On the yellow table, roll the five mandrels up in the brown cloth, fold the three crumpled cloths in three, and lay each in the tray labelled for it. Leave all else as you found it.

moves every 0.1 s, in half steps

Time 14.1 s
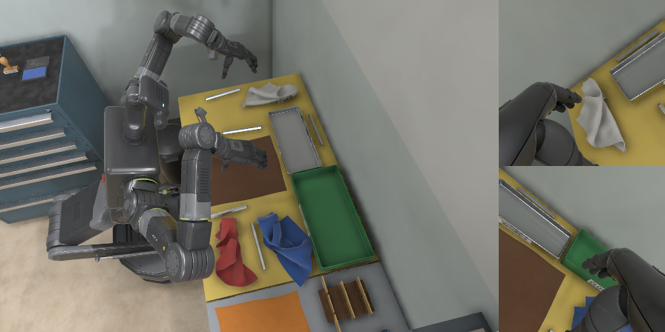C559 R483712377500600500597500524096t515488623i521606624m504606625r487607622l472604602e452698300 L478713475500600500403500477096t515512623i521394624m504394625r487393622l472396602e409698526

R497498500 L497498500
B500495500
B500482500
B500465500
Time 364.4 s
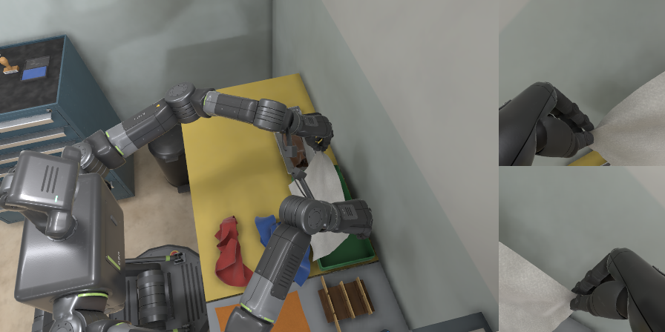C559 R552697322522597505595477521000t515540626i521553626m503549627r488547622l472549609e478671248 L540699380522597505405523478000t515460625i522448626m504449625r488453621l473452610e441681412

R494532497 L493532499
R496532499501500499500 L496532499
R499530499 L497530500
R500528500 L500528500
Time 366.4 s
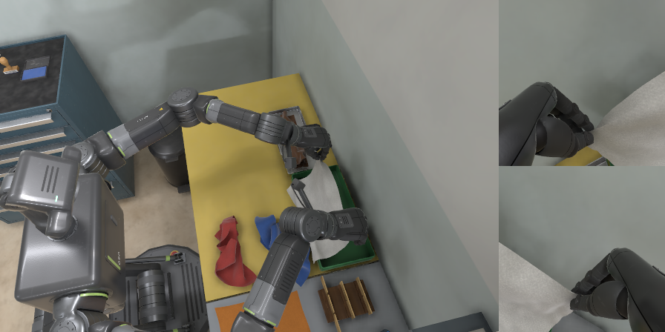C559 R553708322524597505595476521000t515540626i521553626m503549627r488547622l472549609e479677246 L541710380523597505405524478000t515460625i522448626m504449625r488453621l473452610e440688414

hold
hold
hold
hold
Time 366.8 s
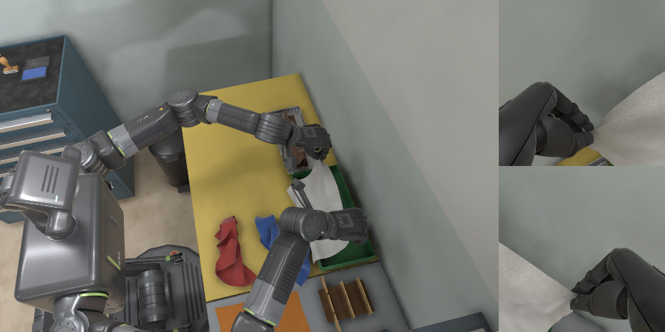C559 R553708322524597505595476521000t515540626i521553626m503549627r488547622l472549609e479677246 L541710380523597505405524478000t515460625i522448626m504449625r488453621l473452610e440688414

hold
hold
hold
hold
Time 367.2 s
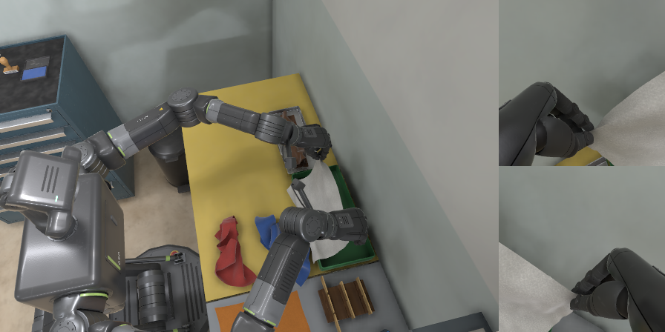C559 R553708322524597505595476521000t515540626i521553626m503549627r488547622l472549609e479677246 L541710380523597505405524478000t515460625i522448626m504449625r488453621l473452610e440688414

hold
hold
hold
hold
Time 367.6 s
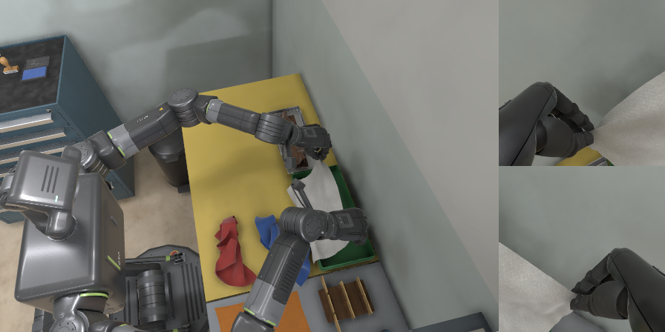C559 R553708322524597505595476521000t515540626i521553626m503549627r488547622l472549609e479677246 L541710380523597505405524478000t515460625i522448626m504449625r488453621l473452610e440688414

hold
hold
hold
hold
hold
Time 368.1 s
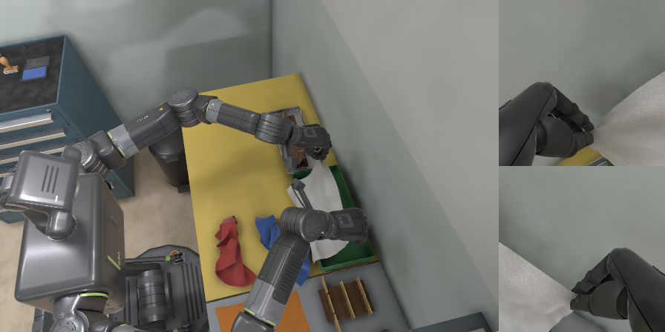C559 R553708322524597505595476521000t515540626i521553626m503549627r488547622l472549609e479677246 L541710380523597505405524478000t515460625i522448626m504449625r488453621l473452610e440688414

hold
hold
hold
hold
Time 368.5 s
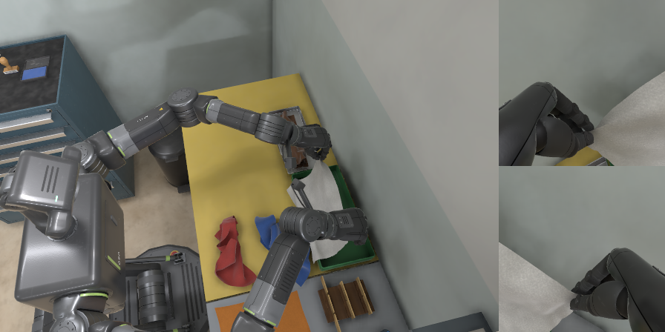C559 R553708322524597505595476521000t515540626i521553626m503549627r488547622l472549609e479677246 L541710380523597505405524478000t515460625i522448626m504449625r488453621l473452610e440688414

hold
hold
hold
hold
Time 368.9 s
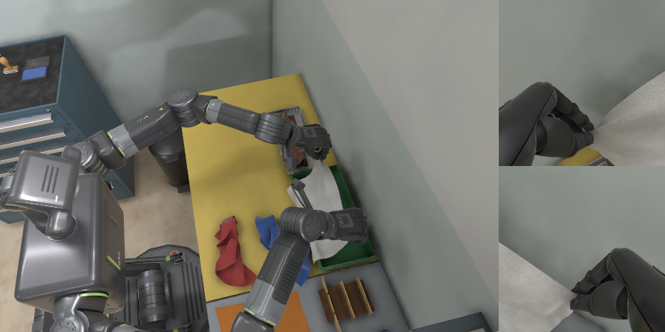C559 R553708322524597505595476521000t515540626i521553626m503549627r488547622l472549609e479677246 L541710380523597505405524478000t515460625i522448626m504449625r488453621l473452610e440688414

hold
hold
hold
hold
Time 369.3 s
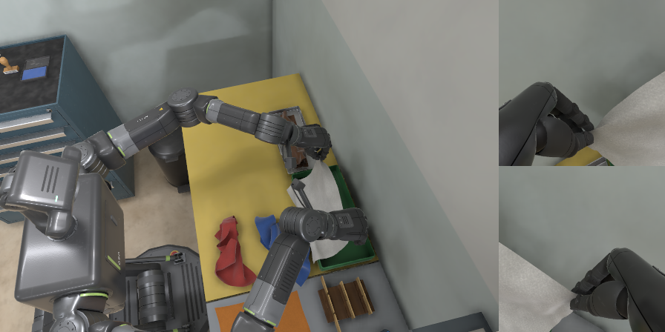C559 R553708322524597505595476521000t515540626i521553626m503549627r488547622l472549609e479677246 L541710380523597505405524478000t515460625i522448626m504449625r488453621l473452610e440688414

hold
hold
hold
hold
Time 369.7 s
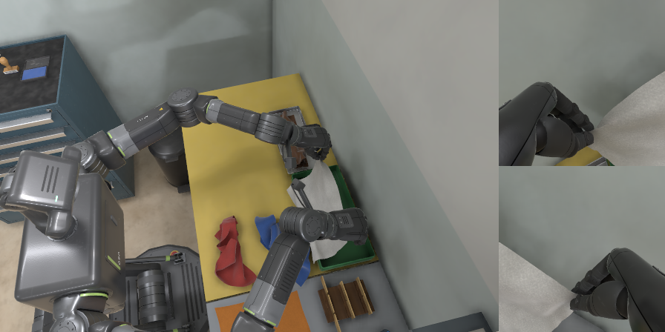C559 R553708322524597505595476521000t515540626i521553626m503549627r488547622l472549609e479677246 L541710380523597505405524478000t515460625i522448626m504449625r488453621l473452610e440688414

hold
hold
hold
hold
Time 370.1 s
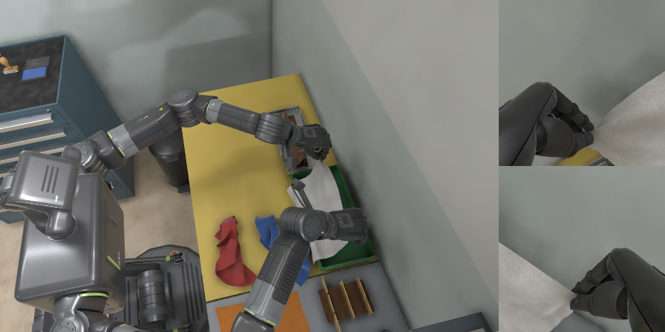C559 R553708322524597505595476521000t515540626i521553626m503549627r488547622l472549609e479677246 L541710380523597505405524478000t515460625i522448626m504449625r488453621l473452610e440688414

hold
hold
hold
hold
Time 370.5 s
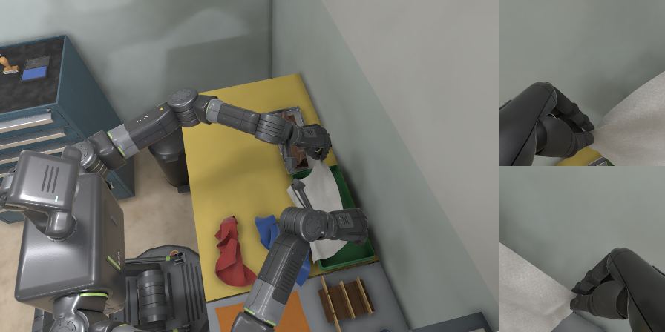C559 R553708322524597505595476521000t515540626i521553626m503549627r488547622l472549609e479677246 L541710380523597505405524478000t515460625i522448626m504449625r488453621l473452610e440688414

hold
hold
hold
hold
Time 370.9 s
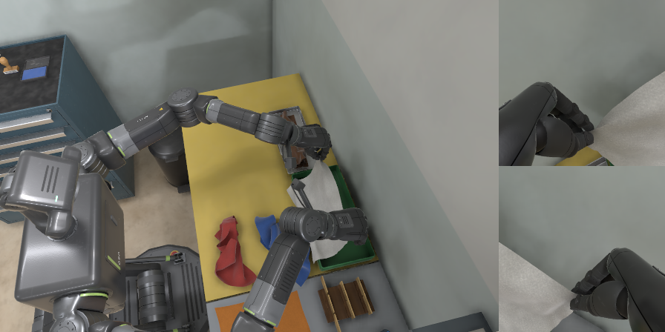C559 R553708322524597505595476521000t515540626i521553626m503549627r488547622l472549609e479677246 L541710380523597505405524478000t515460625i522448626m504449625r488453621l473452610e440688414

hold
hold
hold
hold
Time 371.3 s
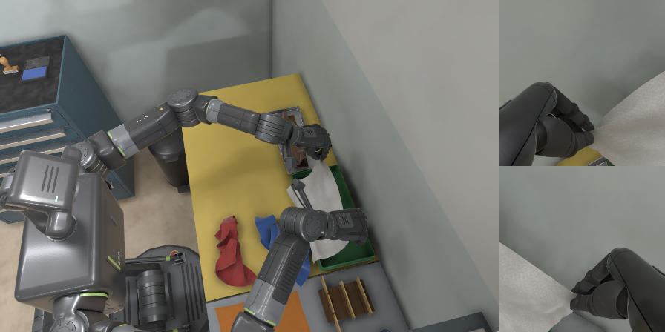C559 R553708322524597505595476521000t515540626i521553626m503549627r488547622l472549609e479677246 L541710380523597505405524478000t515460625i522448626m504449625r488453621l473452610e440688414

hold
hold
hold
hold
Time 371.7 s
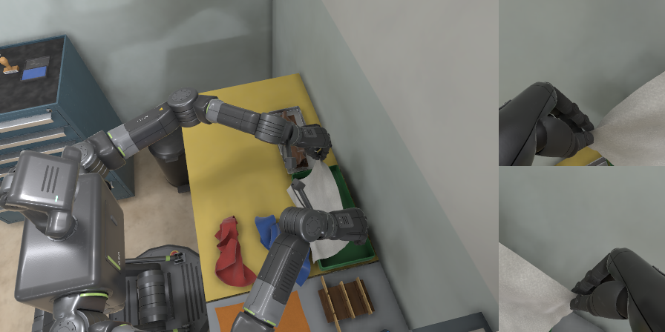C559 R553708322524597505595476521000t515540626i521553626m503549627r488547622l472549609e479677246 L541710380523597505405524478000t515460625i522448626m504449625r488453621l473452610e440688414

hold
hold
hold
hold
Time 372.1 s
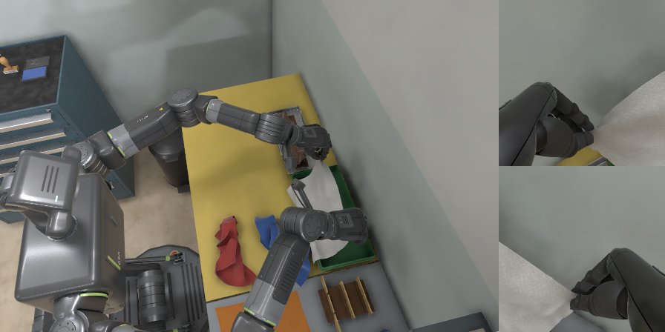C559 R553708322524597505595476521000t515540626i521553626m503549627r488547622l472549609e479677246 L541710380523597505405524478000t515460625i522448626m504449625r488453621l473452610e440688414

hold
hold
hold
hold
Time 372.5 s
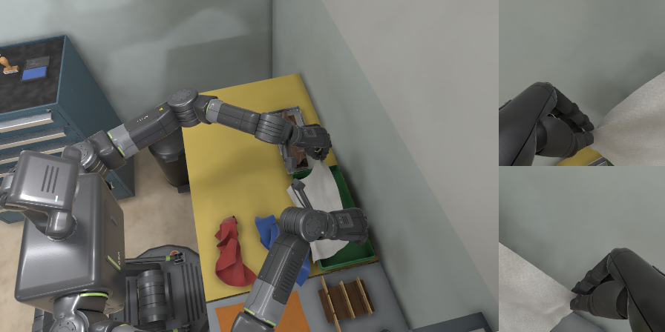C559 R553708322524597505595476521000t515540626i521553626m503549627r488547622l472549609e479677246 L541710380523597505405524478000t515460625i522448626m504449625r488453621l473452610e440688414

hold
hold
hold
hold
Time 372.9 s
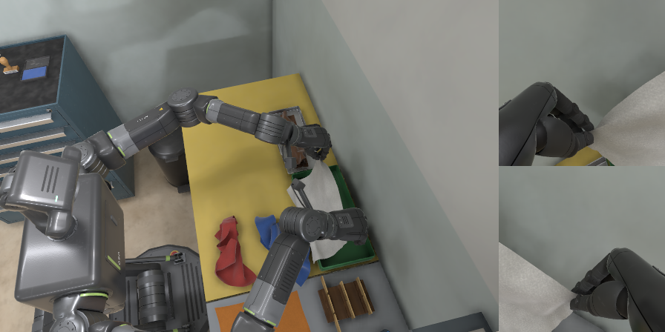C559 R553708322524597505595476521000t515540626i521553626m503549627r488547622l472549609e479677246 L541710380523597505405524478000t515460625i522448626m504449625r488453621l473452610e440688414

hold
hold
hold
hold
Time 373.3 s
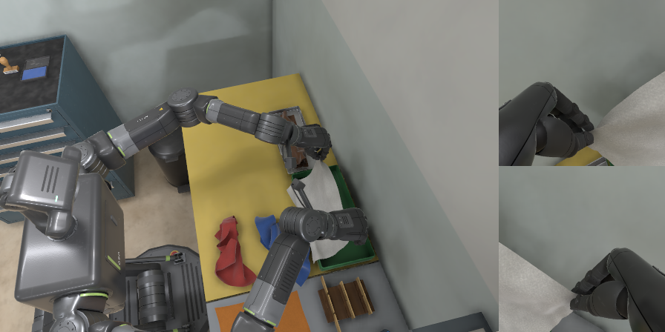C559 R553708322524597505595476521000t515540626i521553626m503549627r488547622l472549609e479677246 L541710380523597505405524478000t515460625i522448626m504449625r488453621l473452610e440688414

hold
hold
hold
hold
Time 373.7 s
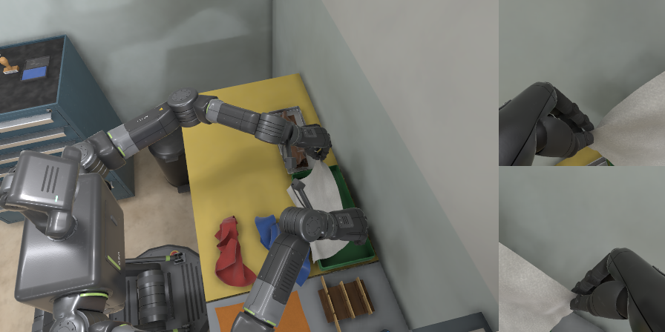C559 R553708322524597505595476521000t515540626i521553626m503549627r488547622l472549609e479677246 L541710380523597505405524478000t515460625i522448626m504449625r488453621l473452610e440688414

R500494500 L500494500501500499500
R504492501 L504490501
R508486503 L508486503
R511484503 L513484504
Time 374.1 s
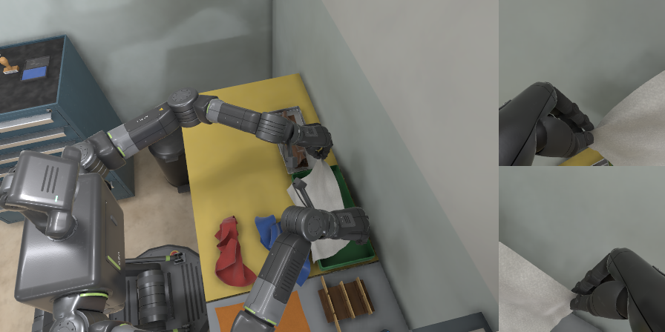C559 R554707323524597505595476521000t515540626i521553626m503549627r488547622l472549609e479676247 L542709381523597506405524479000t515460625i522448626m504449625r488453621l473452610e441688413

R514482503501500499500 L514484503500500497500
R516482504 L516482504
R518482504500500497500 L517484506
R520482506 L520482506500500497500
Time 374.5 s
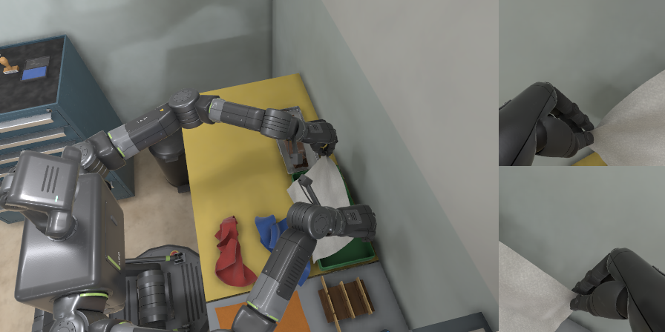C559 R557705323524597506595475521000t515540626i521553626m503549627r488547622l472549609e479675250 L545707381524597506406525479000t515460625i522448626m504449625r488453621l473452610e442686411

R520484506500500497500 L521486504e510488482
R518484504 L521486504501500496500
R518486504501500496500 L517488506
R517488503 L516488504
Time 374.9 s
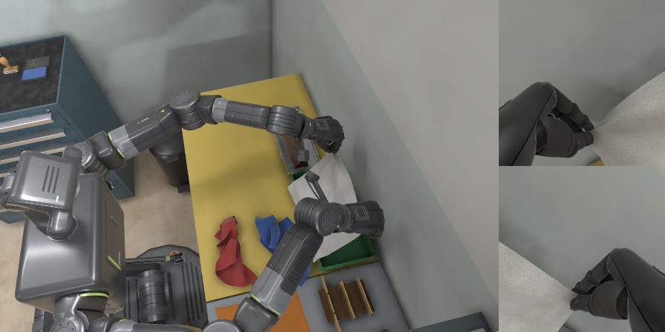C559 R562702324525597506594474521000t515540626i521553626m503549627r488547622l472549609e479675253 L549705382526596506406527479000t515460625i522448626m504449625r488453621l473452610e444684408

R514492503 L514490503501500499500
R508494503 L511492503
R504496501
L500496500500500497500
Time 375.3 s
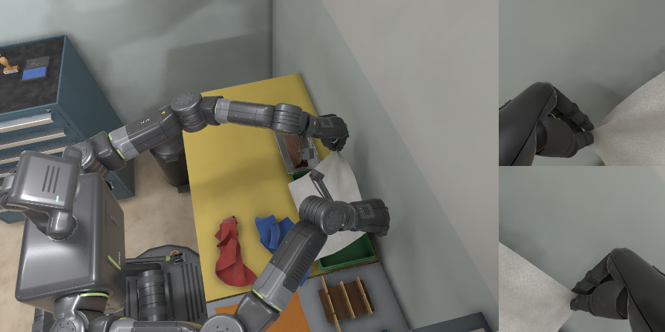C559 R565701325527596506594473521000t515540626i521553626m503549627r488547622l472549609e479675256 L552703383526596506406527479000t515460625i522448626m504449625r488453621l473452610e445684405

hold
hold
hold
hold
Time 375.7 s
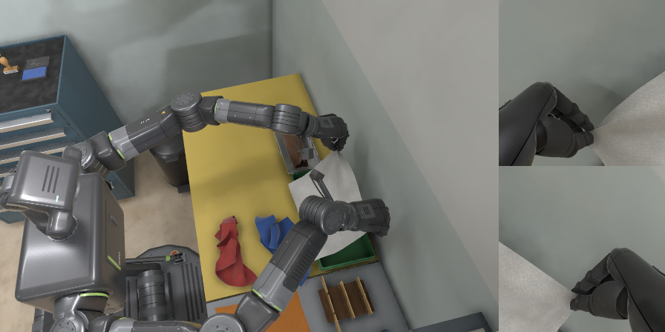C559 R565701325527596506594473521000t515540626i521553626m503549627r488547622l472549609e479675256 L552703383528596506406528479000t515460625i522448626m504449625r488453621l473452610e445684406

hold
hold
hold
hold
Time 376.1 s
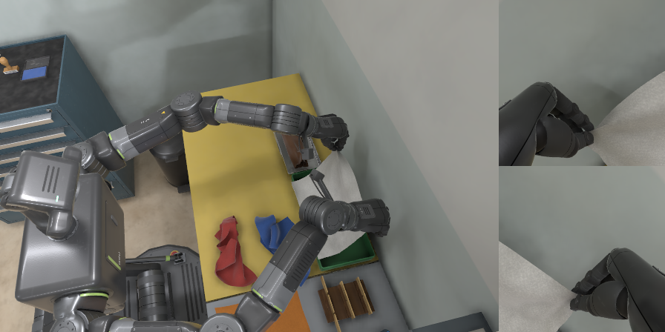C559 R565701325527596506594473521000t515540626i521553626m503549627r488547622l472549609e479675256 L552703383528596506406528479000t515460625i522448626m504449625r488453621l473452610e445684406

hold
hold
hold
hold
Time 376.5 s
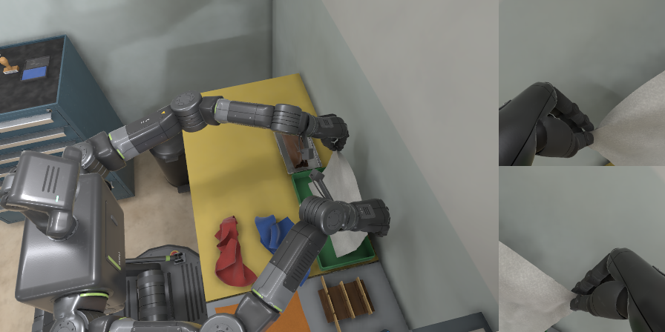C559 R565701325527596506594473521000t515540626i521553626m503549627r488547622l472549609e479675256 L552703383528596506406528479000t515460625i522448626m504449625r488453621l473452610e445684406

hold
hold
hold
hold
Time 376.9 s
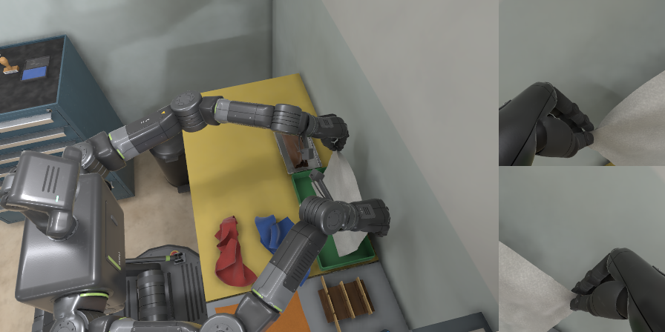C559 R565701325527596506594473521000t515540626i521553626m503549627r488547622l472549609e479675256 L552703383528596506406528479000t515460625i522448626m504449625r488453621l473452610e445684406

hold
hold
hold
hold
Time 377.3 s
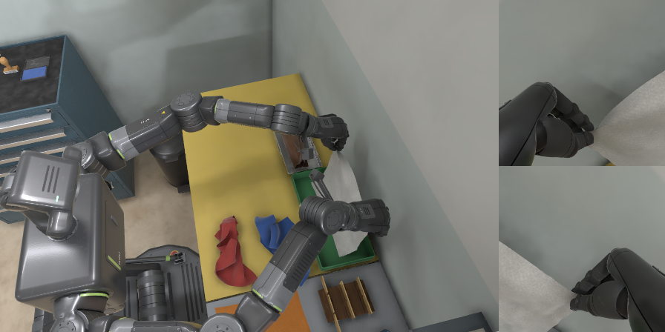C559 R565701325527596506594473521000t515540626i521553626m503549627r488547622l472549609e479675256 L552703383528596506406528479000t515460625i522448626m504449625r488453621l473452610e445684406

hold
hold
hold
hold
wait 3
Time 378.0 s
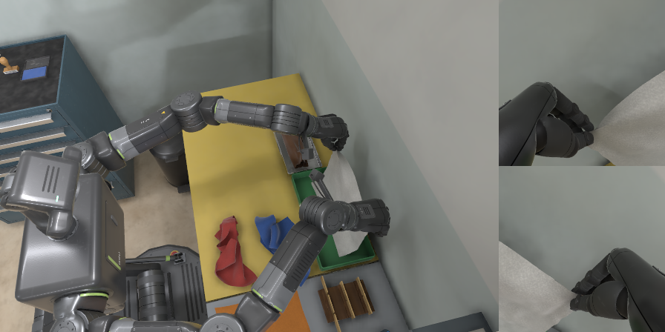C559 R565701325527596506594473521000t515540626i521553626m503549627r488547622l472549609e479675256 L552703383528596506406528479000t515460625i522448626m504449625r488453621l473452610e445684406

hold
hold
hold
hold
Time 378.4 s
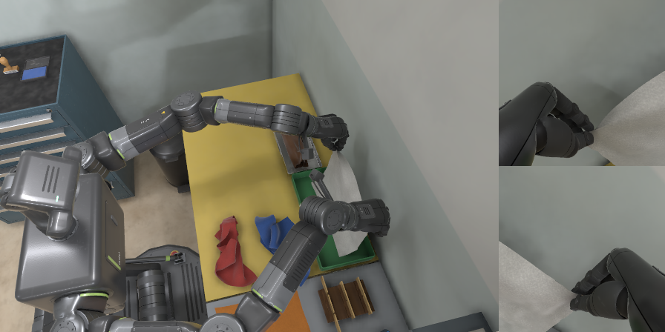C559 R565701325527596506594473521000t515540626i521553626m503549627r488547622l472549609e479675256 L552703383528596506406528479000t515460625i522448626m504449625r488453621l473452610e445684406

hold
hold
hold
hold
